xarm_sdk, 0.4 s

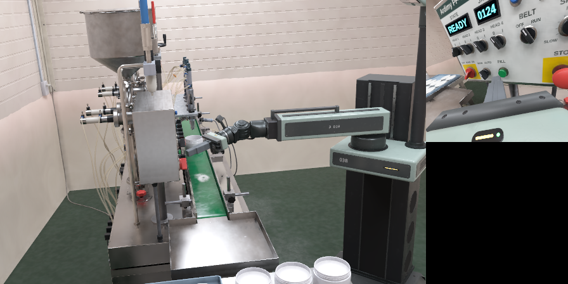R 655 -478 272, 94 -31 -15, -31 -95 0, 0. Camera 1861 621 824, -74 -60 -30, -62 79 -5
arm.set_servo_cartesian([655.2, -477.5, 271.8, -179.9, -81.1, -18.4])
arm.set_gripper_position(0)

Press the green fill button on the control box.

arm.set_servo_cartesian([669.9, -493.0, 273.1, -180.0, -81.1, -18.4])
